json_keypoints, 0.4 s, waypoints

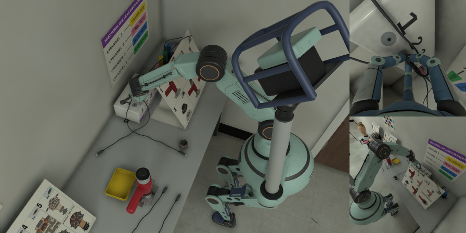R 602 -24 110, 31 -45 -84, 42 -73 55, 8, tips 0 -13 143, 9 7 145, -9 7 145. Base. Camera 53 814 1276, 23 -54 -81, -92 -39 0
{"arm": {"points": [565.0, 30.3, 210.4, 596.5, -13.4, 102.2, 608.4, -34.0, 117.7], "thumb": [0.0, -13.2, 142.9], "index": [9.0, 7.2, 145.0], "middle": [-9.5, 7.1, 145.1]}, "base": [0.0, 0.0, 0.000]}

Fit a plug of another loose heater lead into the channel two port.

{"arm": {"points": [566.9, 26.8, 193.9, 598.1, -17.4, 85.9, 609.8, -37.4, 100.9], "thumb": [0.0, 0.1, 135.6], "index": [-15.0, -9.3, 126.1], "middle": [15.8, -8.5, 126.0]}, "base": [0.1, 0.0, 0.000]}
